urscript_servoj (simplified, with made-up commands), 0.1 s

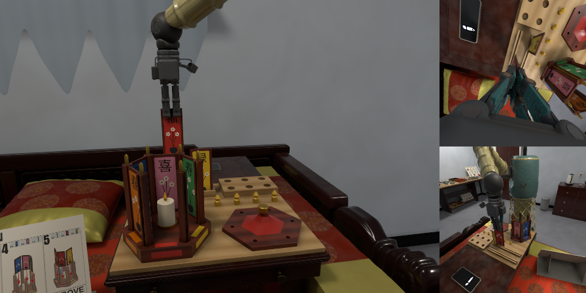R joints 120 12 32 65 -37 -66 -41, 946 -138 493, 0 0 -100, -91 41 0, 3. Torso joints 667. Base. Camera 166 191 599, 82 -52 -25, -54 -84 -1
servoj([2.0983, 0.2037, 0.5565, 1.1410, -0.6419, -1.1437, -0.7106])
rq_move(248)
set_torso([0.667])
set_base([0.000, 0.000, 0.0000])

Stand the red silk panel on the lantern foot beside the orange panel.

servoj([2.1578, 0.2031, 0.5616, 1.1449, -0.6184, -1.2011, -0.7151])
rq_move(255)
set_base([0.000, 0.000, -0.0002])
